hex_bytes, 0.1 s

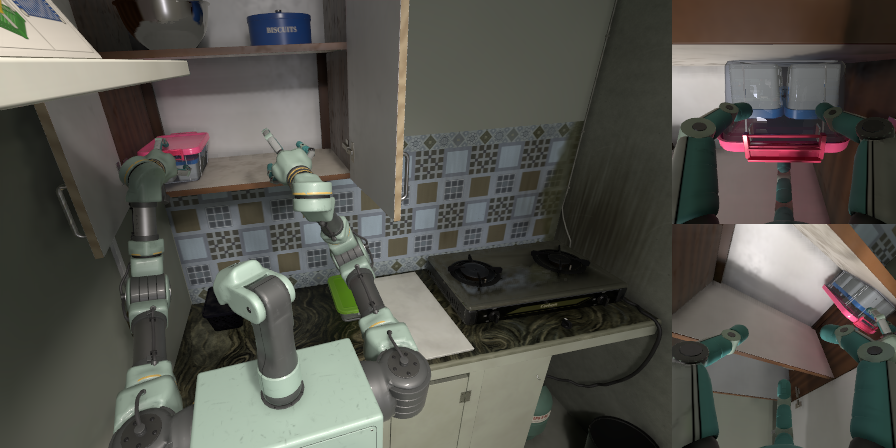R -151 201 874, -39 -22 89, -92 4 -39, 90, tips 0 -53 147, 46 27 146, -46 27 146. L -513 256 1020, -19 10 98, -84 50 -22, 80, tips 0 48 147, 42 -24 147, -41 -24 147. Base. Camera 1864, -2 43 90, 100 4 0

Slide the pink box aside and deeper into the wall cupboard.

81879783180081D80558A8007D38008228158007D881080080B80876E80A80881E70B800800800800800800800800800800800800
